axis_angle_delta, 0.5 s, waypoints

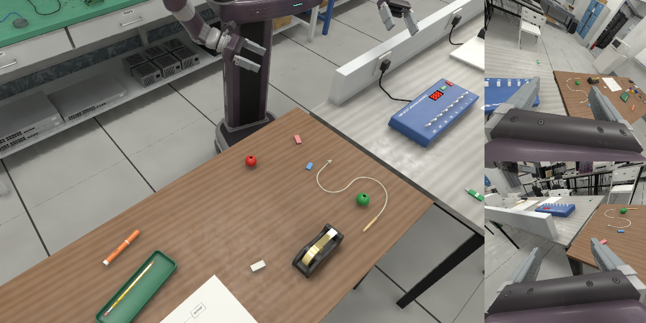R 279 -144 210, 55 77 -33, 81 -59 -2, 94. L 468 280 339, 92 -24 -32, -14 -95 29, 94. Base. Camera 1217 -609 879, -59 26 -76, 39 92 1

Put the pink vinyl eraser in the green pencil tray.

right position: 0.0 0.0 0.0; rotation: -0.81 -0.39 -0.44 0.1
left position: 0.1 0.0 0.0
base: 3.1 -9.6 16.0
